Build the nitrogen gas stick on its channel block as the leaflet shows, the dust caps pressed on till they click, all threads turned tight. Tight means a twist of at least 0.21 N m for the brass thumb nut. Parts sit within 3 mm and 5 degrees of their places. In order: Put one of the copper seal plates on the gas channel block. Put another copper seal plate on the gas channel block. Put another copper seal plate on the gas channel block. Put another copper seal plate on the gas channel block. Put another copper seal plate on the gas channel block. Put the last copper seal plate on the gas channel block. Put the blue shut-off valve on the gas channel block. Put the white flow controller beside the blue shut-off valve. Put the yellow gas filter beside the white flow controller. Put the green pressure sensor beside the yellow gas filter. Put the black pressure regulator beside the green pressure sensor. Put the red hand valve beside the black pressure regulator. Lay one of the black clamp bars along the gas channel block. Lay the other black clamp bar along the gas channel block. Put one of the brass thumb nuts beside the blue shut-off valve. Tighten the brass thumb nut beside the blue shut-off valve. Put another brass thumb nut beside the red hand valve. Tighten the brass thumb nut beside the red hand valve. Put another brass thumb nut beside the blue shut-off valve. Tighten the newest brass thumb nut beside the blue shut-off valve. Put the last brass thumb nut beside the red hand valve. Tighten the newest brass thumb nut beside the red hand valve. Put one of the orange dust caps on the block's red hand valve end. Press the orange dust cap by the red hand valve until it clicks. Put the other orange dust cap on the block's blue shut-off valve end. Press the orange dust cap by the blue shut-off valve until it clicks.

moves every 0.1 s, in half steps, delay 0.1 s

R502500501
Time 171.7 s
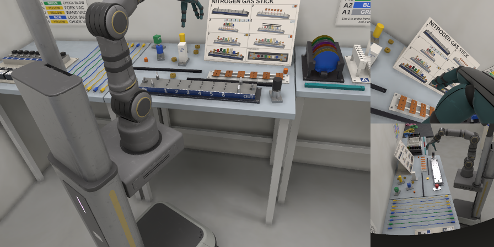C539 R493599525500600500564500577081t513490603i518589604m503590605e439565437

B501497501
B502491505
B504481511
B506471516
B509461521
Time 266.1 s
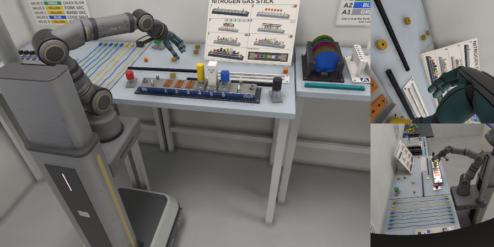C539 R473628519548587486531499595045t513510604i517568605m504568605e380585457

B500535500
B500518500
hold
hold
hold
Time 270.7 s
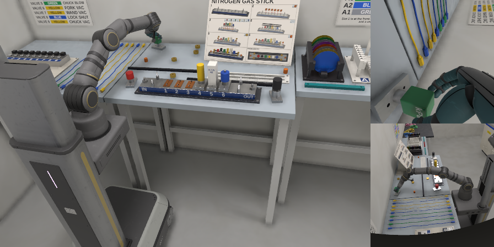C539 R443655638540571558418500557045t513510604i517568605m504568605e405613532

hold
hold
Rt500506500i500495500m499495500
hold
Ri500495500m500495500
Rt500504500i500495500m500495500
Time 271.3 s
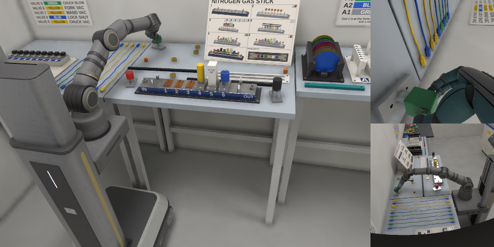C539 R443656638540571558418500557036t513515604i517564605m503564605e405613532

Rt499504500i500495500m500495500
Ri500495500m500495500
Rt500504500i500497500m500501500
Rm500499499
Rt501510498i500494499m500497499
Rt501515496i500490497m500494498
R504486491500502500500t501515496i500490497
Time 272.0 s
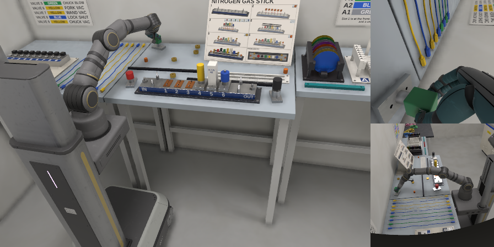C539 R443656638540571558418500557028t513519605i517559606m503560605e405613532

R508466477500508500500t501516496i500488497m500493499
R519452446501518498500
R530456405503530499500
R540468371500538500500i499489497
R546478351499542502500
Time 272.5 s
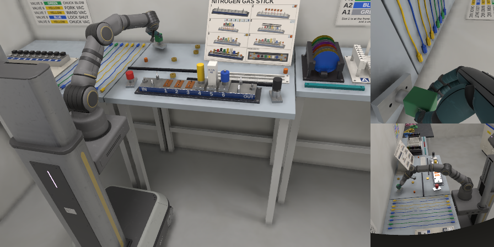C539 R447650628547570554425500566027t514519605i518559605m503559606e402605527

R548482347499544502500
R551484347500544500500
R551486347500546500500
R553486348498546499500
R552486350497546501500
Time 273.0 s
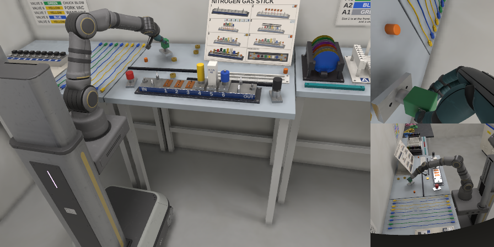C539 R458646596561570537449499586027t514519605i517559605m503559606e395587505

R552486350499544502500
R552486350499544502500
R553486351500544500500
R555484352500546500500
R555484352500546500500
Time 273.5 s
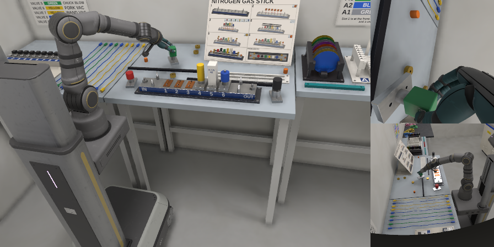C539 R468644565569571516478500598027t514519605i517559605m503559606e389582486

R556484350499546502500t499517496m501494498
R556486350497544501500
R556486350498544499500
R556486350498546499500
R550494367500542500500
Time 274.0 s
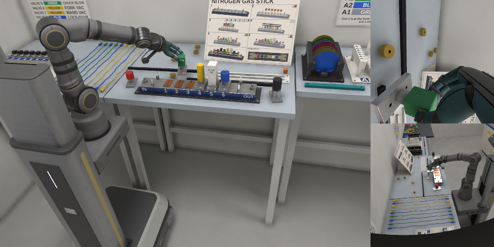C539 R479641533570571494509500600027t514519605i517559605m504559606e383581473

R540512397500534500500
R527522434500522500500
R515518467
R508508488498506499500
hold
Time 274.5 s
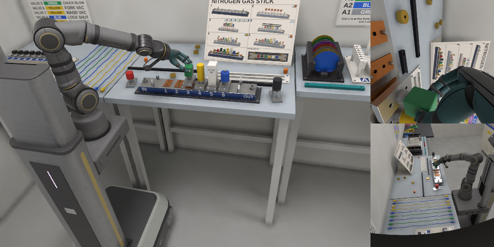C539 R486644515568571481528499596027t513519605i518559605m504559606e380582471

hold
hold
hold
hold
hold
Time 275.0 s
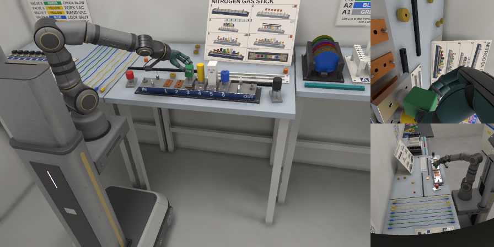C539 R486644515568570480529500596027t513519605i518559605m504559606e380582472

R501500503
hold
hold
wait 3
R501500498
R501504498
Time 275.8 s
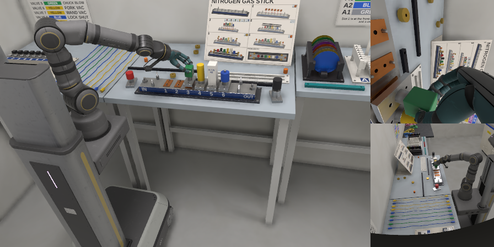C539 R486644515568571480529500596027t513519605i518559605m504559606e381582472

R501508498
R499510502498498499500
R499508502
R498508503498500496500
R498506503498500496500
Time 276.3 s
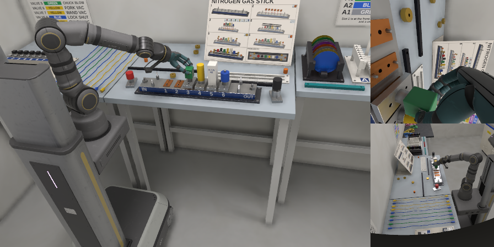C539 R486646515568570480528500596027t513519605i518559605m504559606e381582471

R499506504498500496500
hold
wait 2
R500500500t499513497i500492498m500495498
Rt500504499i500497499m500498499
Rt500499500i500501500m500501500
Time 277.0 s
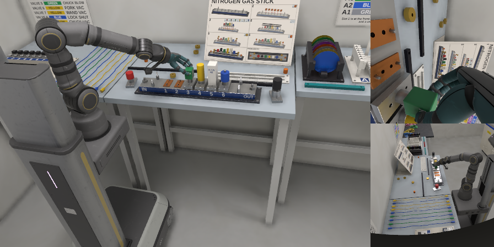C539 R486647515570568479528501596027t513519605i518559605m504559605e382582471

Rt500499500i500501500m500501500
Rt500499500i500502500m500502500
Rt500498500i500502500m500503500
Rt500494500i500505500m500506500
Rt500492500i500508500m500508500
hold
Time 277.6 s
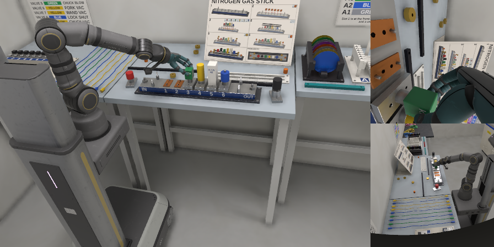C539 R486647515570568479528501596035t513515605i518562605m504563606e382582471

Rt500497500
hold
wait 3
R502502501
hold
R502498501
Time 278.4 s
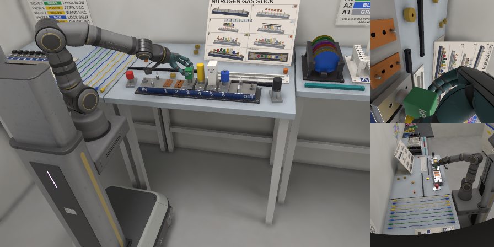C539 R486647515570568479528501596047t513509605i518569605m504569605e382582471

R502476501
R502448501
R502412501
R499392502
R499394502
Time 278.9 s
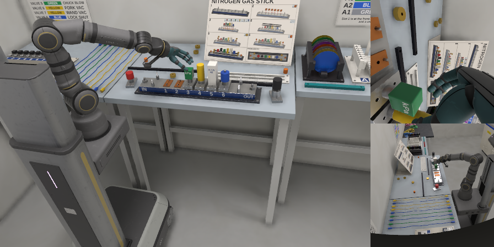C539 R486638515570569479528501596047t513509605i518569605m504569605e379582472

R500414500
R502448501
R502474501
hold
hold
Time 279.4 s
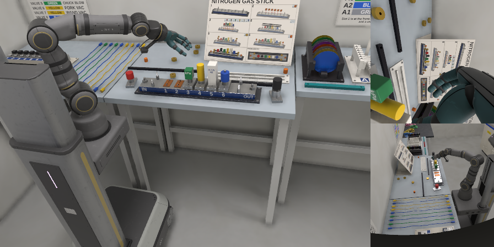C539 R486624515570569479528501596047t513509605i518569605m504569605e375582473

hold
B500499500
B497493500
B492482500
B486469500
B481457500
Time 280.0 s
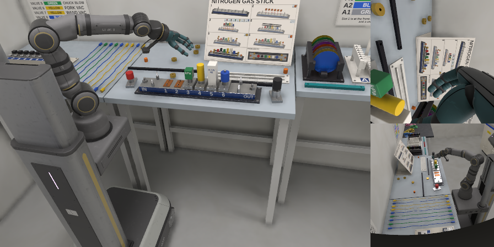C539 R489624513570568479528501596047t513509605i518569605m504569605e377582471

B477447501
B474441501
B473439501
B473440500
B475444500
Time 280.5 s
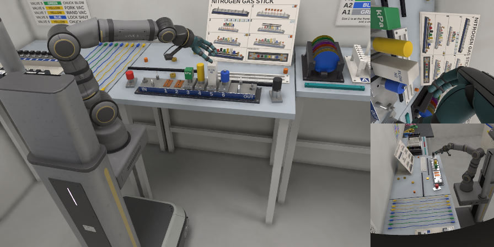C539 R512624493570569479528501596047t513509605i518569605m504569605e398582453

B479451500
B484462501
B489474501
B494488500
hold
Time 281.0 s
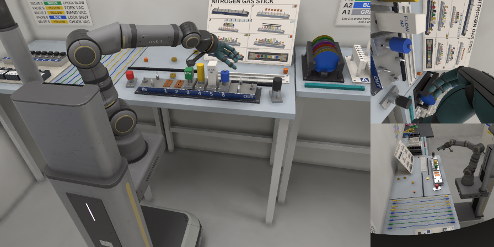C539 R529624479570569479528501596047t513509605i518569605m504569605e417582438

hold
hold
hold
R524510507501496506500
R550522512503494509500
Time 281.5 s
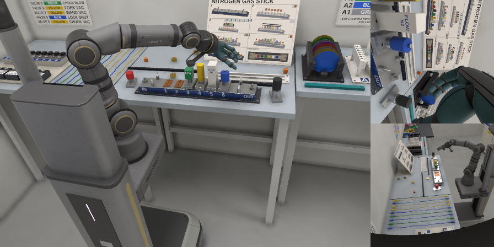C539 R528624479570569479528501596047t513509605i518569605m504569605e417582437

R584540518504488515500
R607550523506486521500
R622556526504482522500
R628556527504482522500
R630556529504482522500
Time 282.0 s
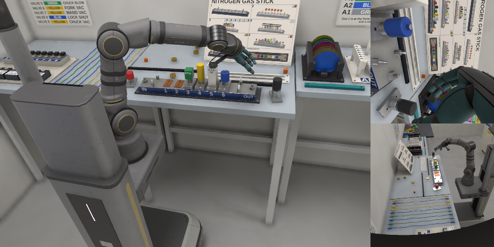C539 R549634484560579488518501598047t513509605i518569605m504569605e442584452

R625556528504484522500
R607550523506486521500
R582540518504488515500
R547524509
R521512504
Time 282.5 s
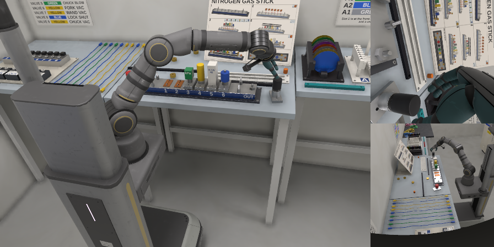C539 R569643489550586495508500600047t513509605i518569605m504569605e466598460

R506502502
R502500501500500500500
hold
hold
hold
hold
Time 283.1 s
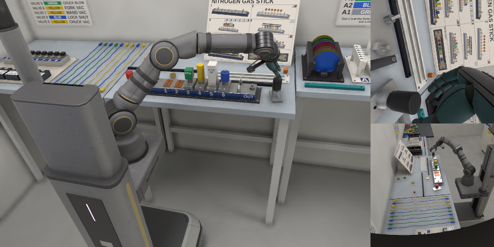C539 R571644489550587496507500600047t513509605i518569605m504569605e470601460

hold
R497498501
hold
R497498501
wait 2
R499514502
R497530501
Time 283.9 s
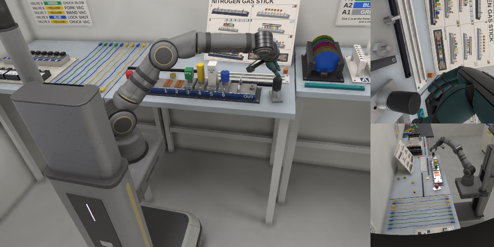C539 R570644489550587496507500600047t513509605i518569605m504569605e470601460

R497544501
R499546502
R499534502
hold
hold
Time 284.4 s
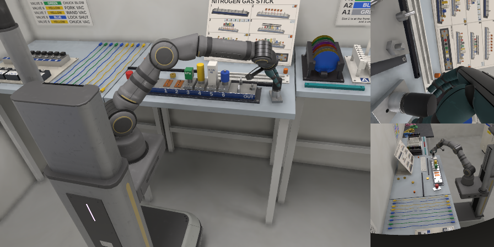C539 R570652489550587496507500600047t513509605i518569605m504569605e470601460

hold
Rt500504500i500497500m500497500
Rt500506500i500495500m500495500
Ri500495500m500495500
Rt500505500i500495500m500495500
Rt499505500i500495500m500495500
Ri500495500m500494500
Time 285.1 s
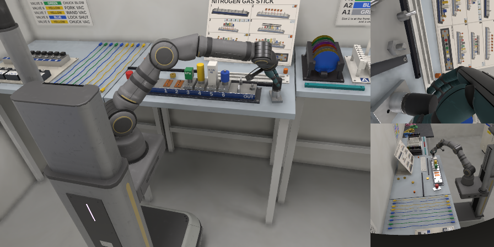C539 R570652489550587496507500600035t513516605i518563605m504563606e470601460

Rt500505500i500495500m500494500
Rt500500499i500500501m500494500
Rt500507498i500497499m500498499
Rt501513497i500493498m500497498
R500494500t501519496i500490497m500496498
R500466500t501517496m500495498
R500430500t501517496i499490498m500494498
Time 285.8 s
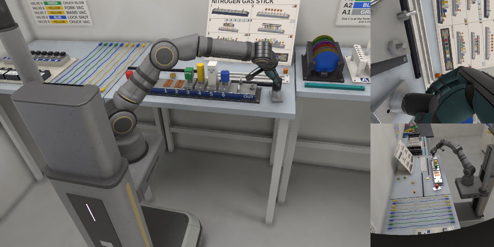C539 R570652489550587496507500600028t513519604i518559605m504559605e470601460

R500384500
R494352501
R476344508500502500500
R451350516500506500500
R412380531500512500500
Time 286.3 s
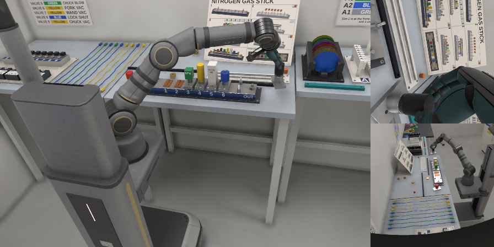C539 R569628489550587496508500600027t514520604i518559605m503559605e468599459

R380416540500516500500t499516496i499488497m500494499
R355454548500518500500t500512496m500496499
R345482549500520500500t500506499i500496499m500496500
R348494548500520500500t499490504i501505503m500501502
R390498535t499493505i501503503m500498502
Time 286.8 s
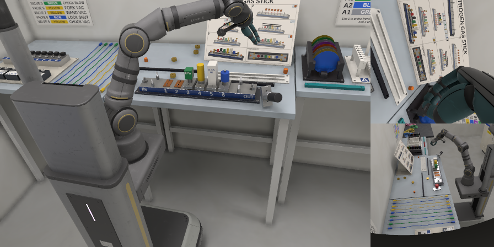C539 R546614497550586491519500598001t514536600i517547603m504552604e446586457

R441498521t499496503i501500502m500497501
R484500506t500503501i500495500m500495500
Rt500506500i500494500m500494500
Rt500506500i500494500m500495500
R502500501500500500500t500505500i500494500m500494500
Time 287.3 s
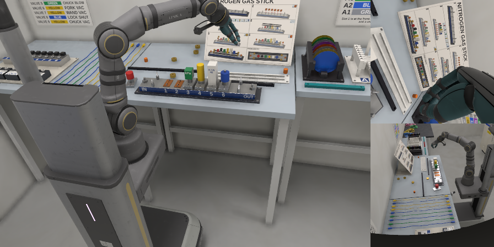C539 R532614501549586488524500597003t513532605i518547606m504547606e434582449

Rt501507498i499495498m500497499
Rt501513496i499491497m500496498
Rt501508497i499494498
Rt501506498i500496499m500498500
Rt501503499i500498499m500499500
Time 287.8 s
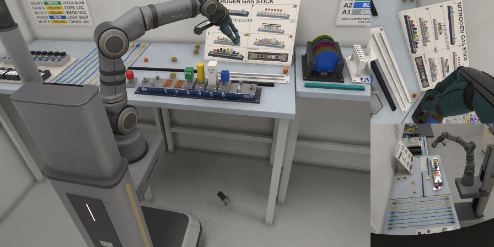C539 R532614501549586488524500597000t512536605i518542605m503542605e434582449

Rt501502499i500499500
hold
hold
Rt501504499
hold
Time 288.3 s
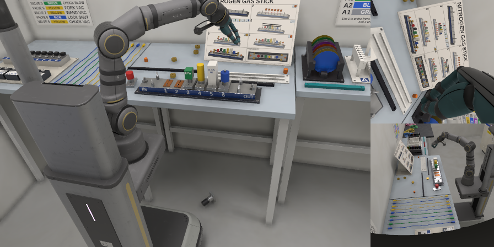C539 R532614501549586488524500597000t512535605i518542606m503542605e434582449

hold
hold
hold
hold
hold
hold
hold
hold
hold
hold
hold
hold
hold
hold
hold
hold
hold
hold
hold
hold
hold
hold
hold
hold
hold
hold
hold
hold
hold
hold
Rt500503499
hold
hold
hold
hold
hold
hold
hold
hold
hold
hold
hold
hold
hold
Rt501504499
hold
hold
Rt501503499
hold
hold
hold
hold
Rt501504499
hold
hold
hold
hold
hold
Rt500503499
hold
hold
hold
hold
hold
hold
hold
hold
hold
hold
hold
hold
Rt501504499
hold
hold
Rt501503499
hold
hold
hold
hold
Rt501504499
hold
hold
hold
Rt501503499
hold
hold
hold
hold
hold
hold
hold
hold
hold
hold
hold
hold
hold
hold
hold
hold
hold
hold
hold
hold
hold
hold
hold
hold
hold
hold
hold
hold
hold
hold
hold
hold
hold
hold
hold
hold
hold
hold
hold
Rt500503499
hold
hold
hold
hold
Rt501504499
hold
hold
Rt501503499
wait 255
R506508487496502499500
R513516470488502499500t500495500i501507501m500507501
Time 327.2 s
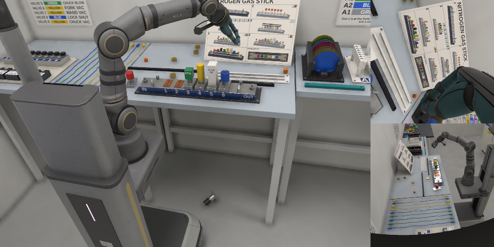C539 R532614501549586488524500597000t512535605i518542606m503542605e434582449

R523530448479504498500t500480501i502519502m500520502
R530540429471506500500t500471500i502531501m500528501
R536554413463506502500t500475499i500525499m500521499
R539564398457506503500i499518497m500514498
R537574390455504506500t501494499
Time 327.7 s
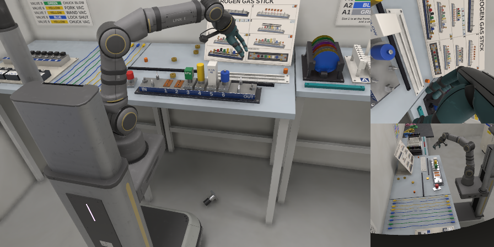C539 R538622485548582469528520594050t512507604i519570607m503570606e437582451

R534578388453504510500
R529582387452502514500i499501499
R525586390451500516500
R518590390453498520500
R514592392454496522500
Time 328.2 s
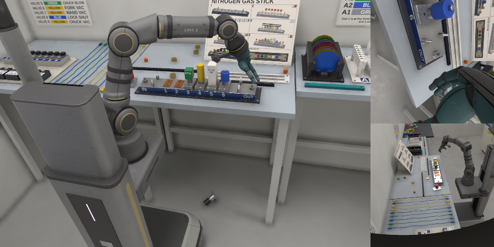C539 R544639461541571442525552582056t513505604i517574605m503573605e444585456

R509594393456494526500
R503598394457492529500
R496602397459490533500
R491604401461488534500
R485606406464488536500
